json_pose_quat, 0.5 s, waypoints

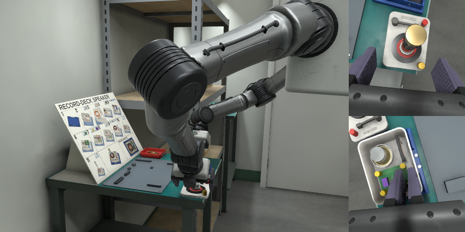R 435 52 50, -13 60 -79, 98 20 0, 8. L 305 238 49, 26 -62 -74, -92 -39 0, 94. Base. Camera -149 964 410, 58 -79 -18, -81 -59 1
{"right": {"position": [0.435, 0.052, 0.050], "rotation": [0.253, -0.597, -0.733, -0.204], "gripper": 0.008}, "left": {"position": [0.305, 0.238, 0.049], "rotation": [0.199, 0.778, -0.516, 0.299], "gripper": 0.094}, "base": [0.000, 0.000, 0.000]}

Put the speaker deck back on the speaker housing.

{"right": {"position": [0.435, 0.052, 0.041], "rotation": [0.252, -0.598, -0.733, -0.204], "gripper": 0.000}, "left": {"position": [0.313, 0.219, 0.025]}}
